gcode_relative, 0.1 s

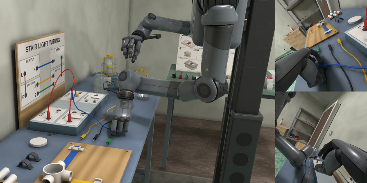R 372 -110 1103, 2 58 -81, 38 75 54, 27, tips 17 25 124, 25 69 125, 6 68 125, -13 40 67. L 379 150 849, 10 -1 -100, 14 -99 2, 3, tips 18 -34 107, 26 -64 108, 6 -43 75, -13 -40 66. Base. Camera 194 1232 1366, 10 -95 -30, -99 -12 6

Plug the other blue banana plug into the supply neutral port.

T1 G91 G1 X0.0 Y0.0 Z0.0 A0.0 B0.0 C0.0 S26.2
T2 G91 G1 X0.0 Y0.0 Z0.0 A0.0 B0.0 C0.0 S1.8
